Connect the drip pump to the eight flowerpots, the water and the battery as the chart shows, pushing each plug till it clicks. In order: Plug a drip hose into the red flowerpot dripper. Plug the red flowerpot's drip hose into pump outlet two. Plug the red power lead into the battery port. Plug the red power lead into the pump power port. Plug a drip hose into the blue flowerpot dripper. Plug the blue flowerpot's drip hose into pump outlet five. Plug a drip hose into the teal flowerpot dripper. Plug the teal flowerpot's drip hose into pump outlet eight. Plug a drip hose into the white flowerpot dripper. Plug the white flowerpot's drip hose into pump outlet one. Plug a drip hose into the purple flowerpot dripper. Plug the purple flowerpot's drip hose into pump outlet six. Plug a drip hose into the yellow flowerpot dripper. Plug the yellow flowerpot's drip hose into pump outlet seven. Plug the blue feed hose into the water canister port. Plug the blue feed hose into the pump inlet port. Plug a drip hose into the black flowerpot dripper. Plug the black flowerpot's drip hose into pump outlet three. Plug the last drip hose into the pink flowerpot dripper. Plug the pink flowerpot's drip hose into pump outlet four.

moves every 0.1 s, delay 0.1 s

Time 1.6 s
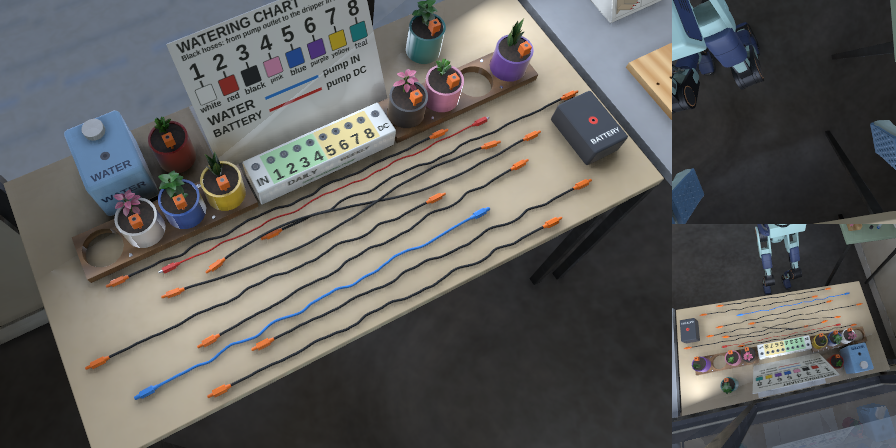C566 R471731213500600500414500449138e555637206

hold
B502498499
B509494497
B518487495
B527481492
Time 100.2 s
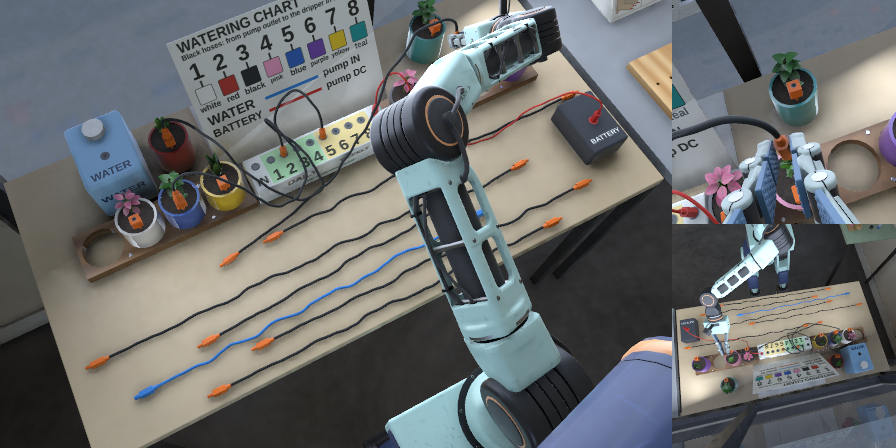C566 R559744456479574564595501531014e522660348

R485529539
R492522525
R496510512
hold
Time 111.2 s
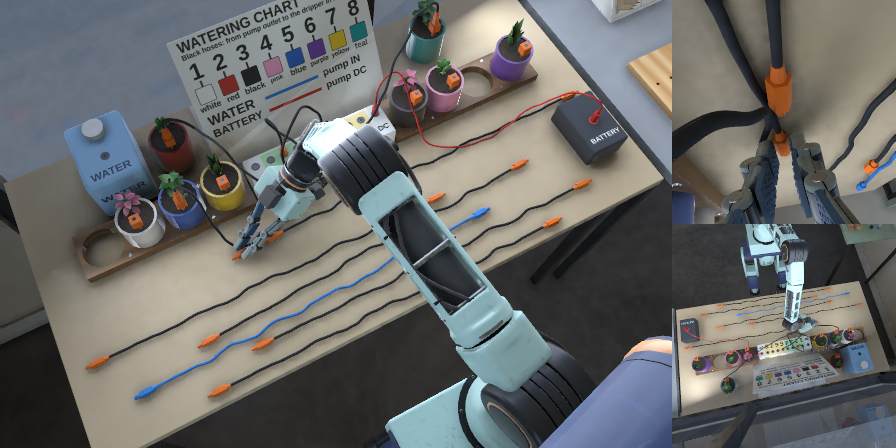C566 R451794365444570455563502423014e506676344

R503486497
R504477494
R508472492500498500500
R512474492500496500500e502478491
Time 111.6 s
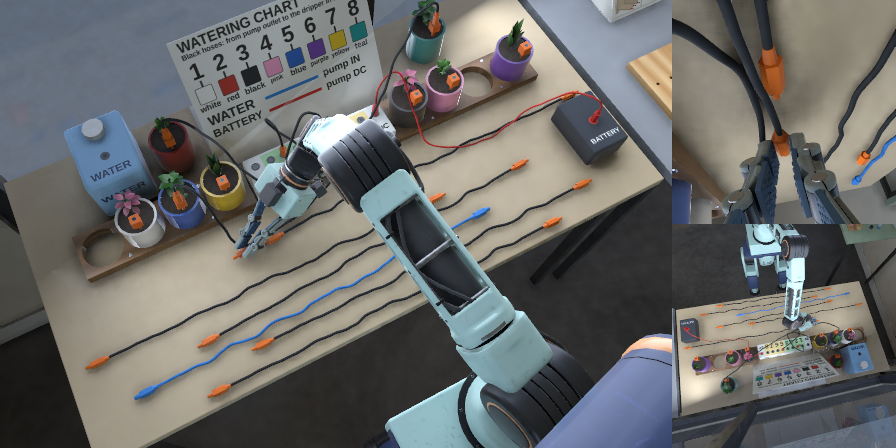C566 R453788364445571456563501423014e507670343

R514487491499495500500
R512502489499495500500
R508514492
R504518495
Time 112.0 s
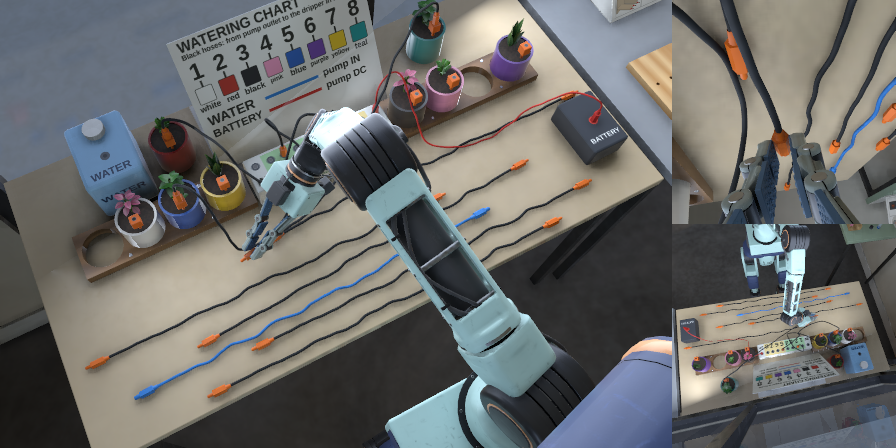C566 R458782360448571452568501427014e508664340

R501512498
R501504500500500499500
hold
hold
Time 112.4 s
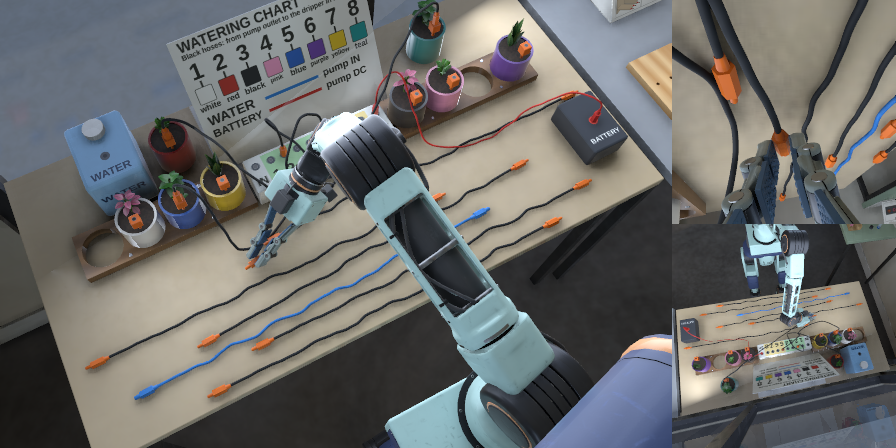C566 R459787359448571452568500427013e508667342

hold
hold
R500508500
R500515500
R500515500
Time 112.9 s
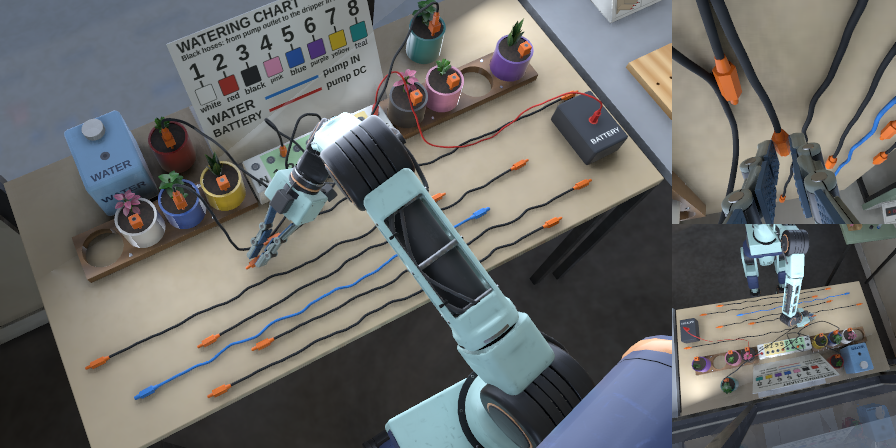C566 R459788359449571452569500427014e507668342

R500511500
R500506500
R500503500500500500511
hold
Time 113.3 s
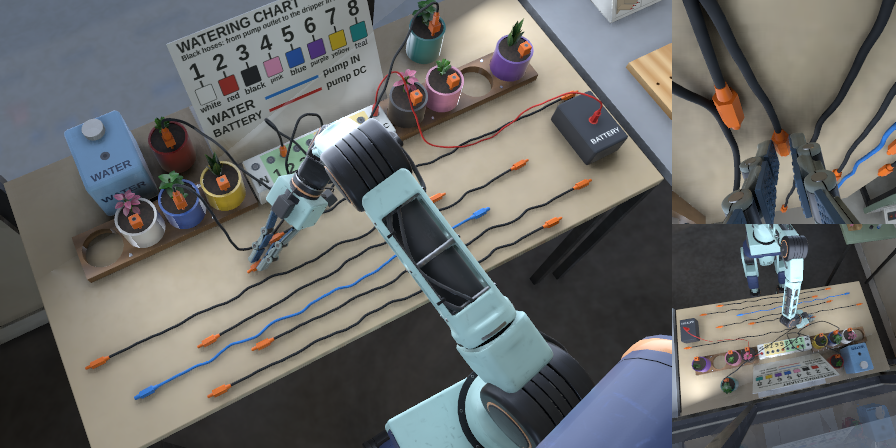C566 R459793359449571452568500427013e507672344

hold
hold
hold
R500501500
R500502500
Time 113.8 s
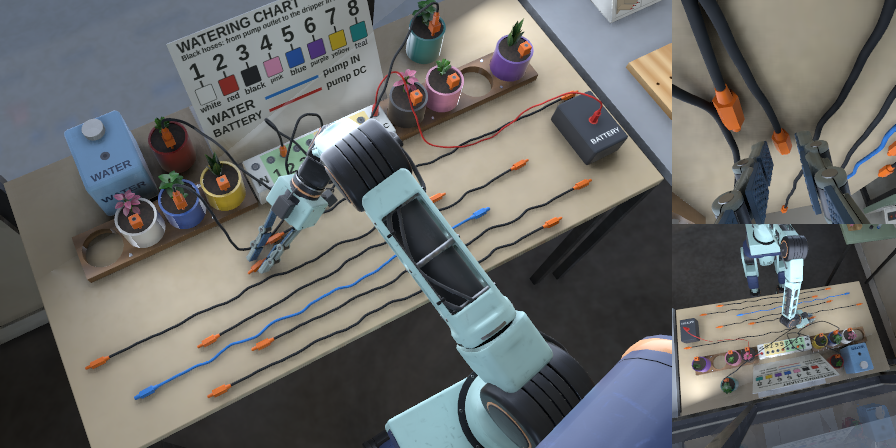C566 R459793359448571451568500427025e507672344

R500504500
R500504500
hold
hold
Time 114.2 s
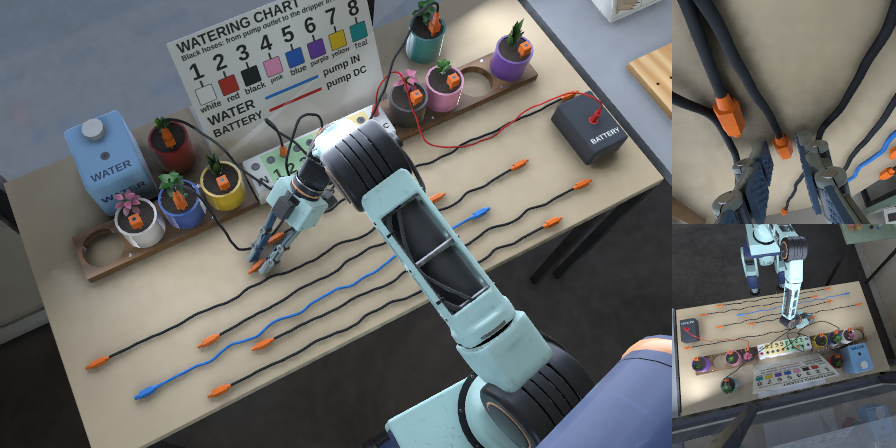C566 R459795359448571451569500427025e507673344

R500502500500500500475
hold
hold
hold
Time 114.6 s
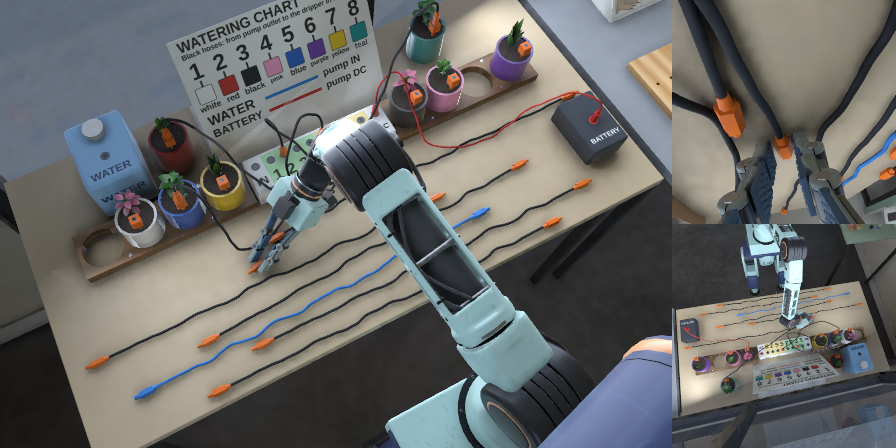C566 R459795359448570452569500427015e508673344

hold
hold
hold
hold
R500489500e498491495
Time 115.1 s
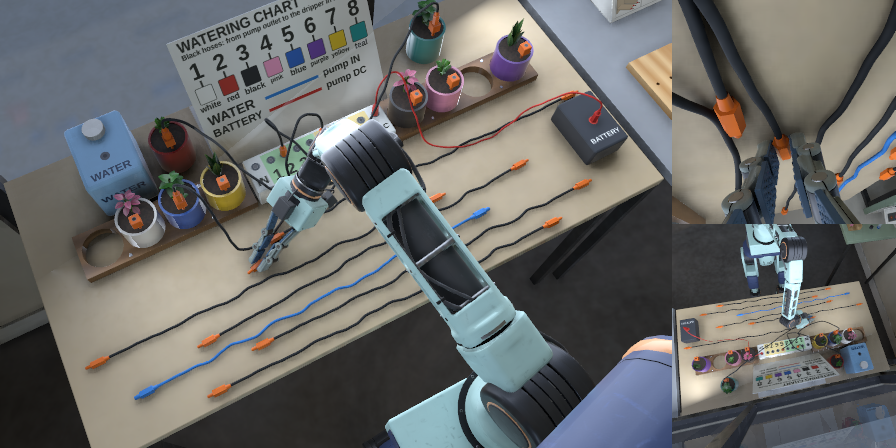C566 R459795359448570451569500427014e507673344

R500475500501499499500e498479490
R503457502505496496500e497463481
R510448505508492492500e496453471
R517445508514486487500e493450460
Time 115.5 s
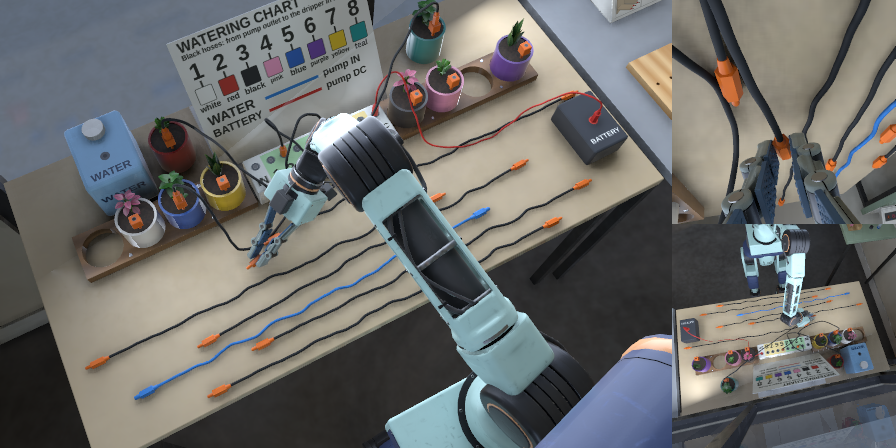C566 R460785359451573453570501429014e507664340

R525452511520482483500e492455454
R532458515524480483500e495458451
R538464517525479484500e499462452
R542472519526480486500e503466454
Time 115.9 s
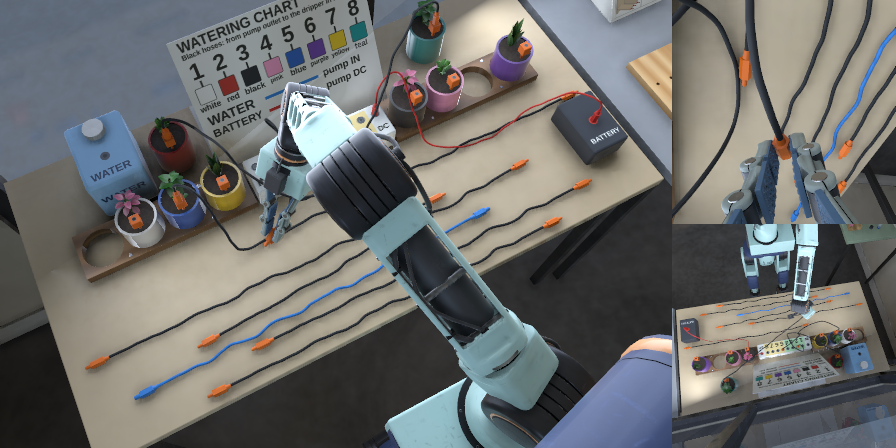C566 R470763364478592468585502448014e505643321

R545478519527480488500
R547481520529480490500
R548484522530480492500
R548489526530481494500e526475476
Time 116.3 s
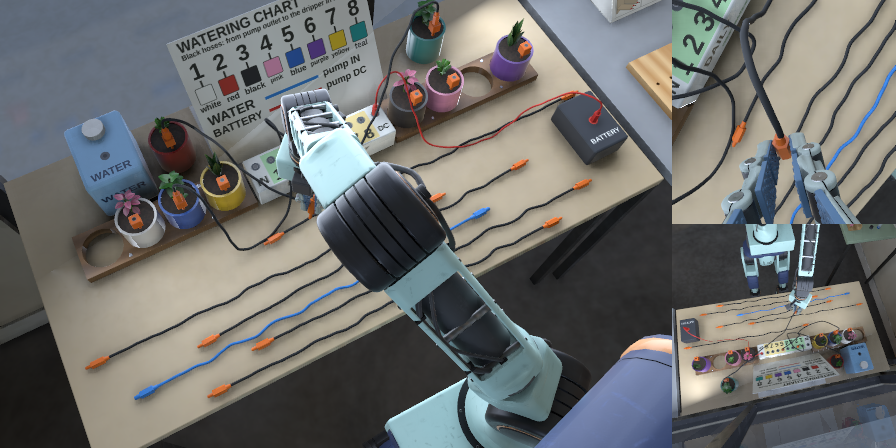C566 R489753372499600505597502476014e509628302

R545495531530481496500e529480491
R538505536529481498500
R529514540528481501500e506506529
R519523545525484502500e486524544
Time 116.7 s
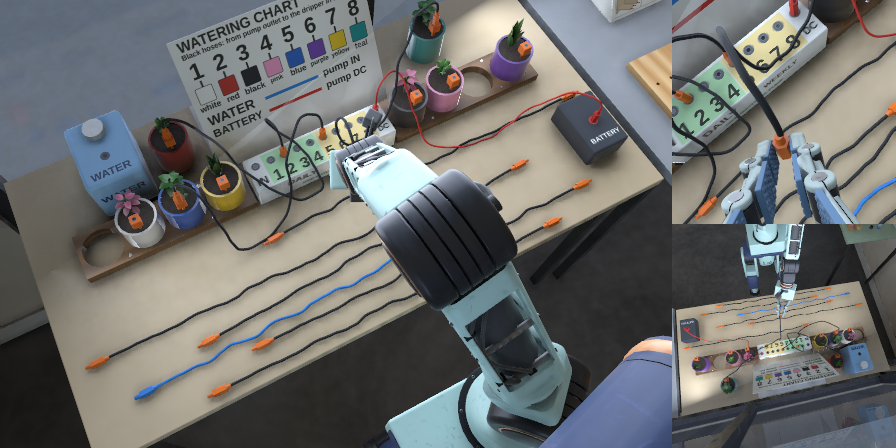C566 R508751385497588548600501505014e521620298

R507530547519486504500e474540553
R500532551511492502500e478544552
R496530551504497501500e489539545
R495522542
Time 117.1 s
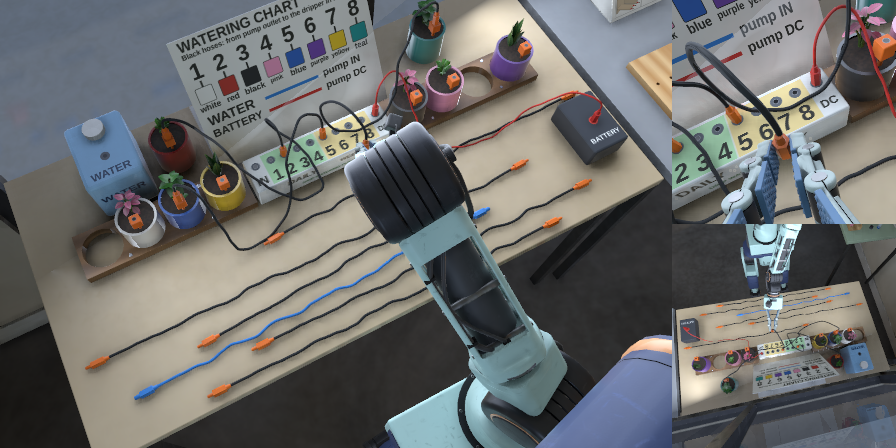C566 R512762405483571568597500525014e514634319

R495514530
R496507516
R499503505
hold
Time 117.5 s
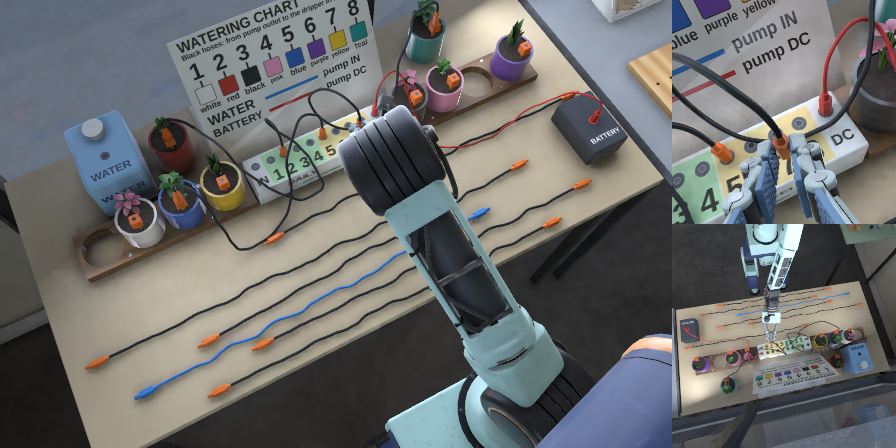C566 R510769419482571569597500525014e512643329

hold
hold
R506503515501500500500
R510506528
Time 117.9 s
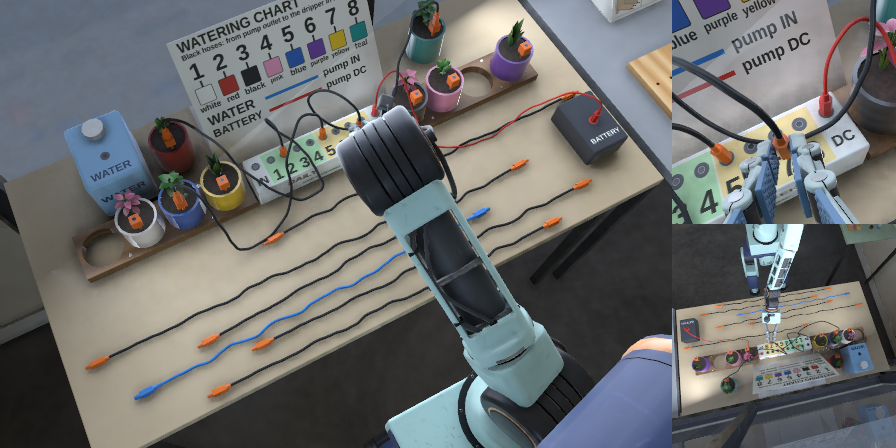C566 R510769420482570569597500525014e512643329

R506508528
R499509519
R496508511
R498508506
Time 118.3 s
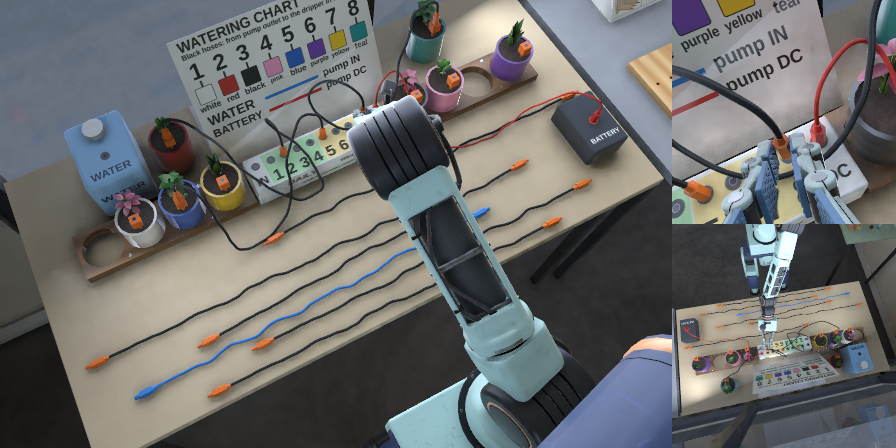C566 R512773430482570569597500525014e515649336

R500505502
R500503500
R499503500
R499505501
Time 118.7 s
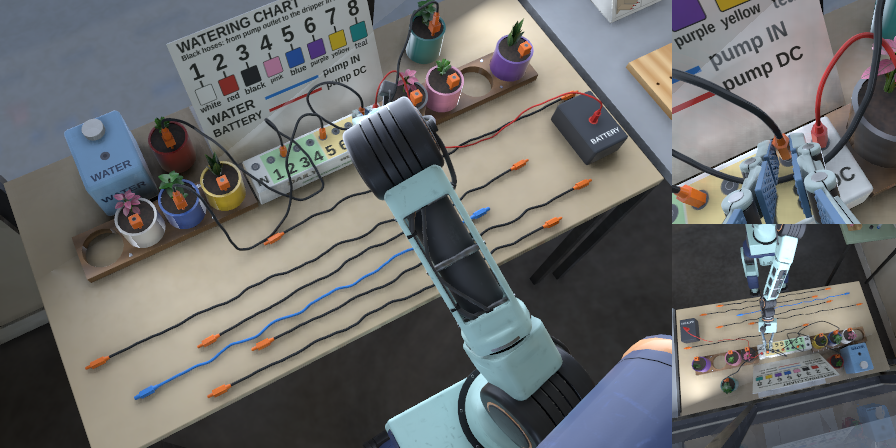C566 R512775431482570569597500525014e514651337

R500507500
R500510499
R500511498
R500511498
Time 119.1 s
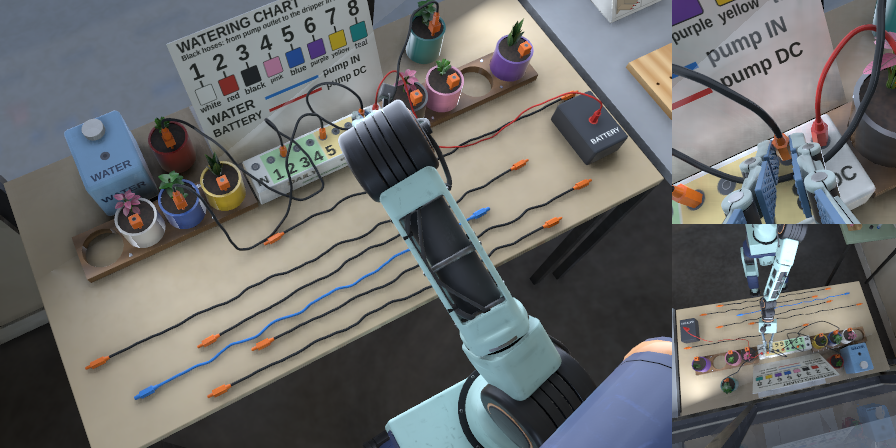C566 R512777431482569570597500525014e513654338

R500513498
R500515498
hold
hold
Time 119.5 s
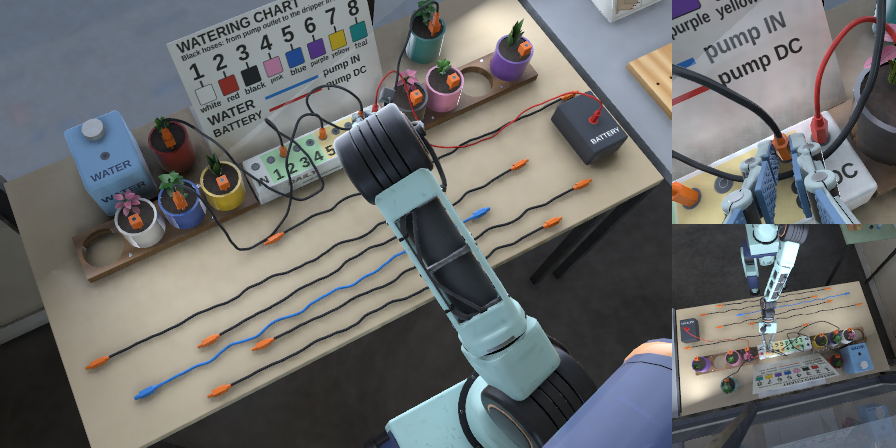C566 R512779431482568571597500525014e511656339

R500504499
R500499501
R500497501498500500500
hold
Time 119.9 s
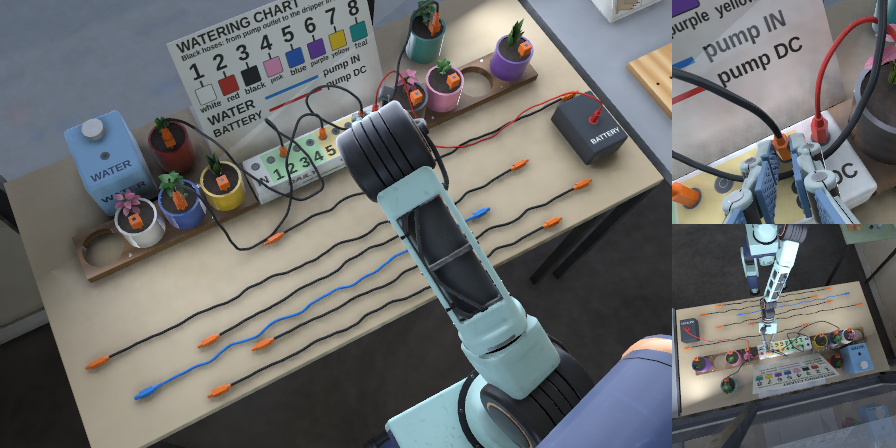C566 R512779431482570569597500525014e512655339

hold
hold
R500498500501500500510
R500498500501500500507
hold
